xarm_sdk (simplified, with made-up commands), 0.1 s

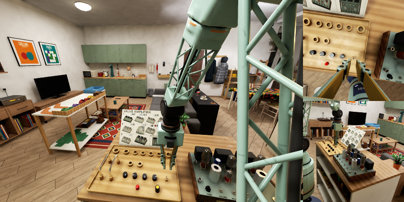R 465 -28 1016, 0 0 -100, -38 -92 0, 22. Base. Head -17 20. Camera 69 183 1545, 90 -27 -34, -29 -96 0
arm.set_servo_cartesian([464.8, -27.5, 1015.7, -179.9, -0.2, -22.5])
arm.set_gripper_position(107)
base.move(0.0, 0.0, 0.0)
head.move(-16.6, 20.1)

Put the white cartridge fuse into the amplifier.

arm.set_servo_cartesian([464.9, -27.6, 1006.7, -179.9, -0.2, -22.5])
